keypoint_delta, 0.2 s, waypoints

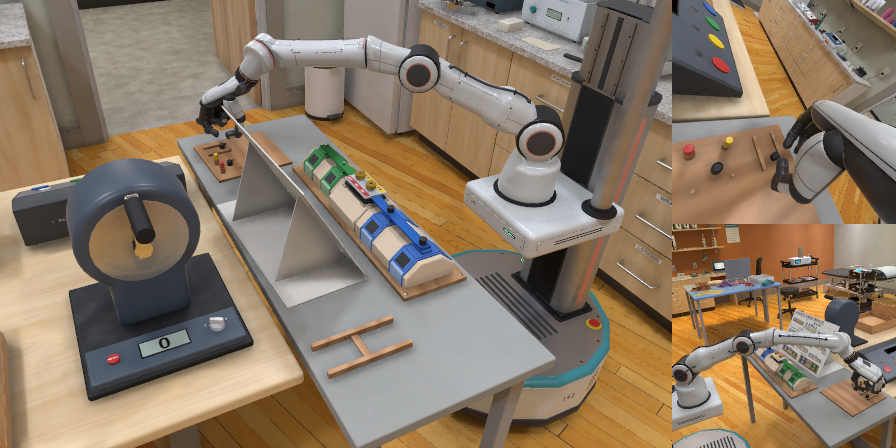R -316 786 1506, 0 100 -1, -95 1 31, 8, tips 24 45 155, 25 88 157, 9 62 105, -14 58 93, -31 56 84. Base. Camera 825, 1 59 81, 100 -2 0

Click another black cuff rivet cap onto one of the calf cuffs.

R495513496505499500496499503t500500500i500499500m500500500r500500500l501500500 B500500500
